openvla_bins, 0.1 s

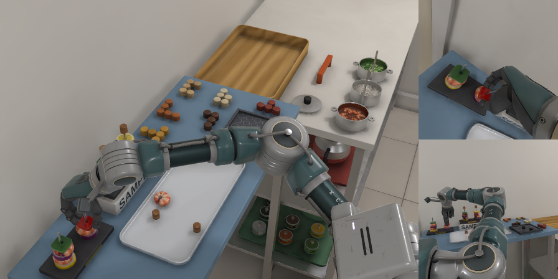R -268 172 1181, -1 76 65, -91 -28 31, 32, tips 15 20 125, 24 67 126, 7 67 125, -10 42 57, -22 42 53. Base. Camera 957, 0 -76 -65

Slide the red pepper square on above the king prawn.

129 120 121 128 128 128 93 128 128 128 128 129 128 128 129 128 128 128 128 128 128 128 128 128 128
